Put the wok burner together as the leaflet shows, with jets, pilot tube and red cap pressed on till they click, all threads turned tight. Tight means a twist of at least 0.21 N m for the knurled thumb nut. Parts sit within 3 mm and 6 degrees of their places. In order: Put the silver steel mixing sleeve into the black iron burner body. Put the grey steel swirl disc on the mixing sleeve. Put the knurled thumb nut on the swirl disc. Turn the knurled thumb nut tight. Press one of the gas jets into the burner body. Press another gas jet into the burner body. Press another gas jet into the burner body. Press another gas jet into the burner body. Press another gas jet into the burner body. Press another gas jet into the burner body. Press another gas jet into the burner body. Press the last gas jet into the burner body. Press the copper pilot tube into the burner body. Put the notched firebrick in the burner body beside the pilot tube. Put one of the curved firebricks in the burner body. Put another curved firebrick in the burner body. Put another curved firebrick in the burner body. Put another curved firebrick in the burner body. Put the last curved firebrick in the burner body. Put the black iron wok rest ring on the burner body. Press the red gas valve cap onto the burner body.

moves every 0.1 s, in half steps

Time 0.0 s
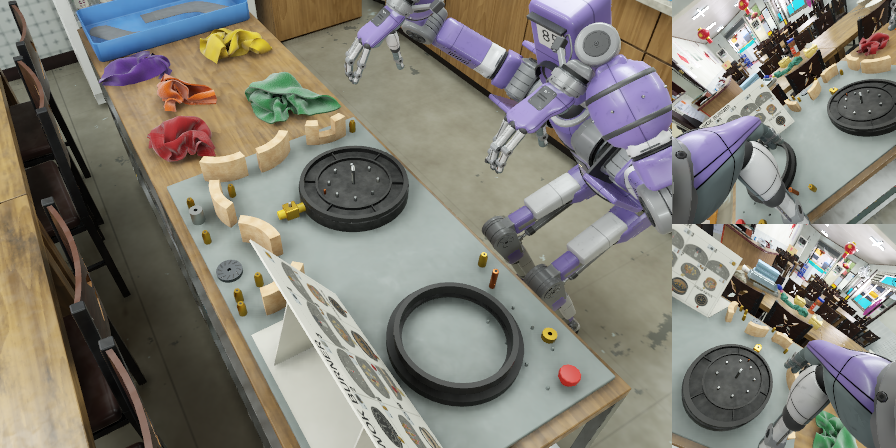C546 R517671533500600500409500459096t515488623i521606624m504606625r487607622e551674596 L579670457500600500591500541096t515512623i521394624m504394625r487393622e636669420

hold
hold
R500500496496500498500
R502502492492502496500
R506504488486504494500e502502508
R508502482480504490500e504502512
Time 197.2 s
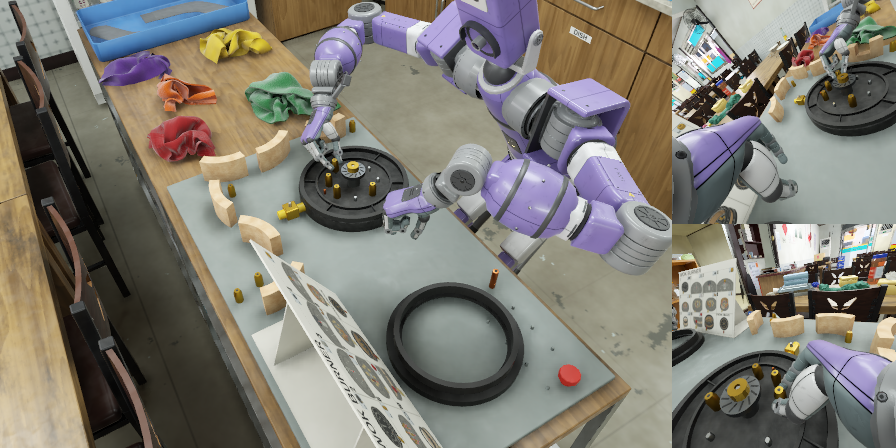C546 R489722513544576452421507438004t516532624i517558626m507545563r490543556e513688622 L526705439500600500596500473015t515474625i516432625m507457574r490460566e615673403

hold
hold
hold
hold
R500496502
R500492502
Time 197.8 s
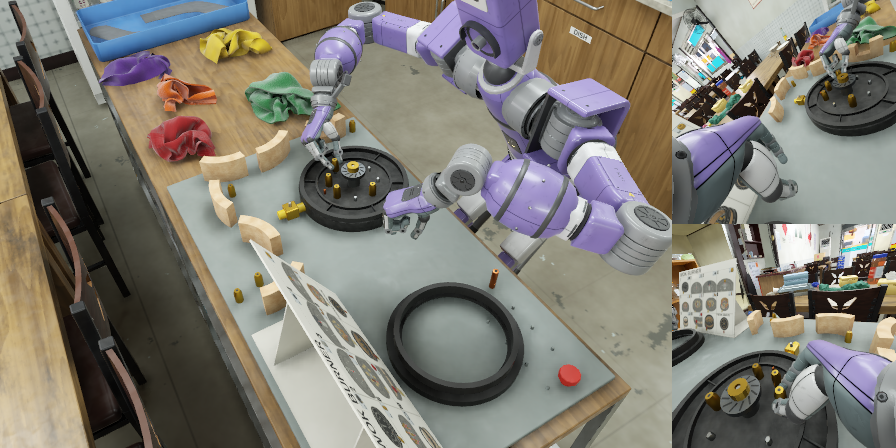C546 R489721514544576452421507438004t516532624i517558626m507545563r490543556e513688622 L526705439500600500596500473015t515474625i516432625m507457574r490460566e615673403

R500490500
R500492498
hold
hold
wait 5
R500500504500500502500
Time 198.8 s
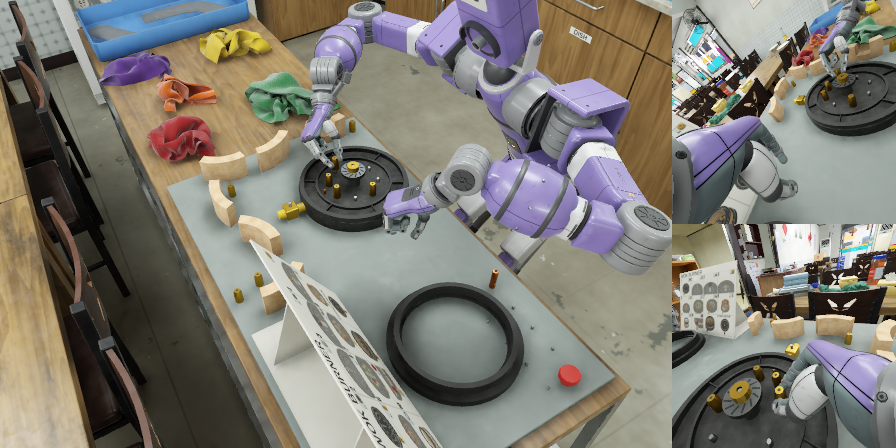C546 R490720513544576452421507438004t516532624i517558626m507545563r490543556e513687622 L526705439500600500596500473015t515474625i516432625m507457574r490460566e615673403

R498502508500500504500t505527489i504472486
R498504508500500506500
R500506504
R500508502
R500510500
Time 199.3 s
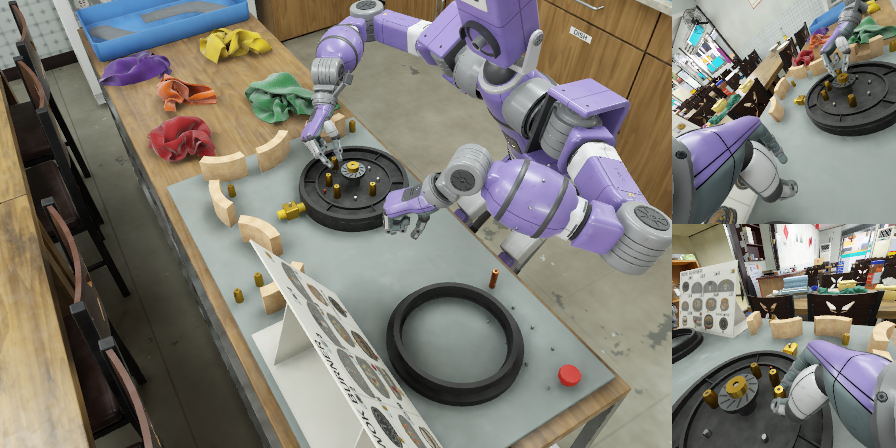C546 R489722515542577452421505438004t518532624i517558626m507545563r490543556e515687624 L526705439500600500596500473015t515474625i516432625m507457574r490460566e615673403

R500510500
R500500500
hold
hold
Rt501527489i505473487
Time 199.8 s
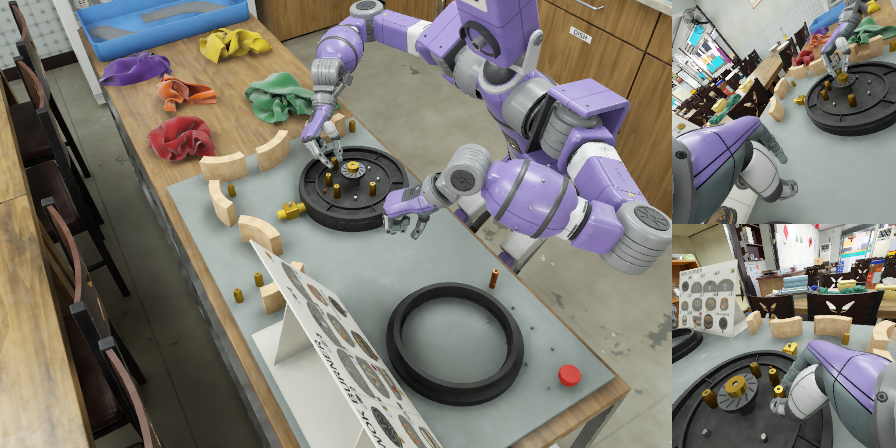C546 R489722515542577452421504438005t519532624i517557626m507545563r490543556e515687624 L526705439500600500596500473015t515474625i516432625m507457574r490460566e615673403

hold
hold
R500500500
R500494500
R500490500t500528489
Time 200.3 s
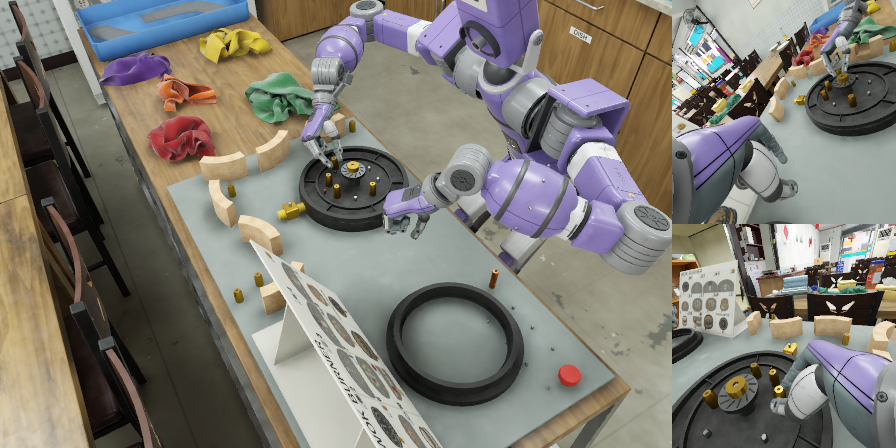C546 R489721515542577452421505438005t518531624i516557626m507545563r490543556e515687624 L526705439500600500596500473015t515474625i516432625m507457574r490460566e615673403

R500490500
R500494500
R500496500
hold
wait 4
Rt500528489
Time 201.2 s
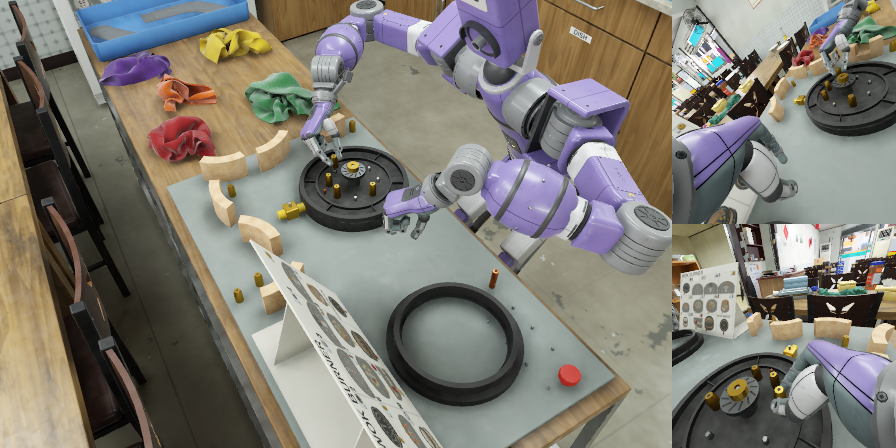C546 R489720515542577452421504438005t517531624i516557626m507545563r490543556e514686623 L526705439500600500596500473015t515474625i516432625m507457574r490460566e615673403

hold
hold
R502502500500500502500
R502504500498500506500
R502508498498500506500
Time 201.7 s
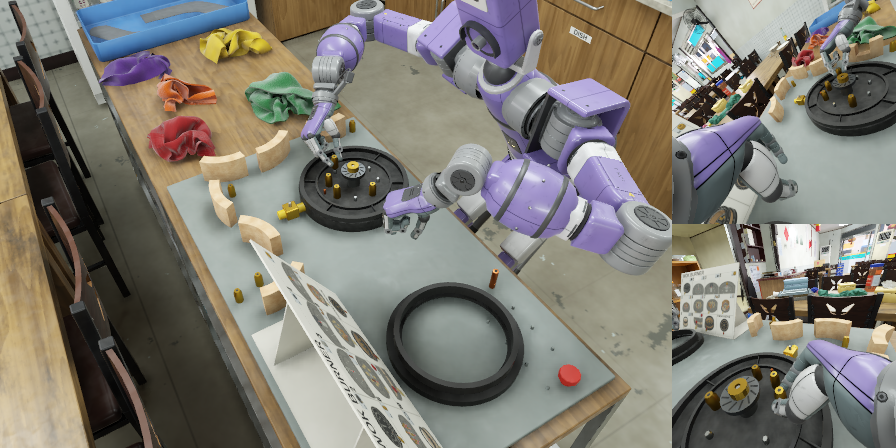C546 R489720515541578452421503438005t516531624i516557626m507545563r490543556e515686624 L526705439500600500596500473015t515474625i516432625m507457574r490460566e615673403

R500510500
R498508500500500502500
R498508500
R500510500
R500500500
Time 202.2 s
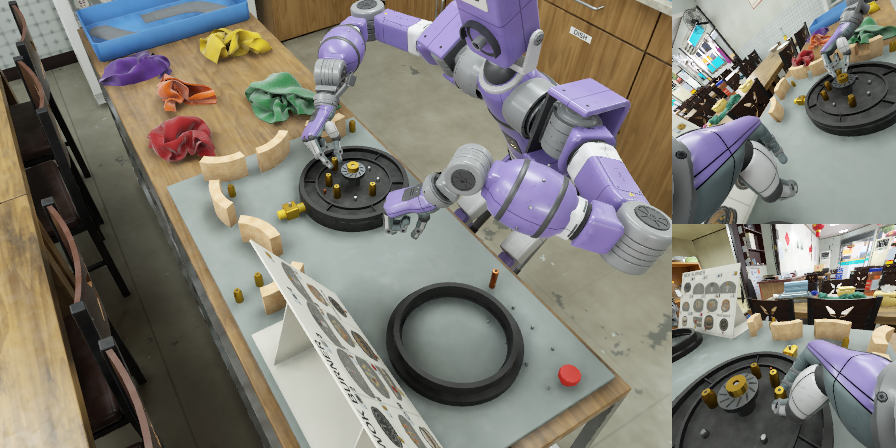C546 R489722515538578451421500438005t516531624i516557626m507545563r490543556e515686624 L526704439500600500596500473015t515474625i516432625m507457574r490460566e615673403

hold
hold
hold
R500500500
hold
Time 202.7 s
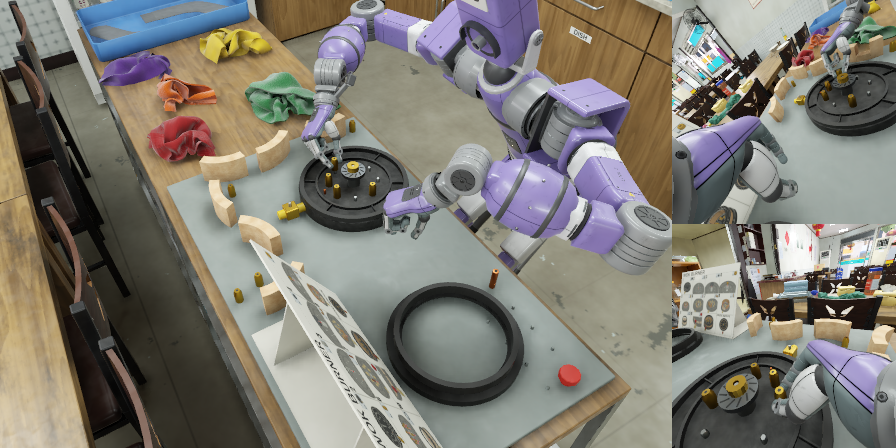C546 R489722515539578452421501438005t516531624i516557626m507545563r490543556e515686624 L526705439500600500596500473015t515474625i516432625m507457574r490460566e615673403

R500498500
R500494500
R500492500
R500492500
R500494500
